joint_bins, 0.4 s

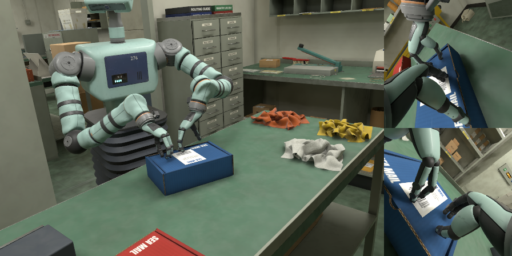R joints 29 13 -28 112 31 -100 62, 503 -73 89, 21 3 -98, 97 14 21, 27, tips 13 20 104, 18 59 105, 3 59 105. L joints 55 33 -45 95 94 -87 5, 478 42 89, 2 10 -99, -23 97 9, 81, tips 13 10 103, 18 -88 105, 4 -86 105. Torso joints 301. Base. Camera 1398 -524 510, -80 50 -32, 55 83 -7

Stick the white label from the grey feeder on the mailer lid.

130 129 146 148 154 100 122 170 128 116 129 128 139 128 128 138 128 132 141 137 136 144 122 134 255 128 128 128 128 128 128 128 126 128 128 128 128 128
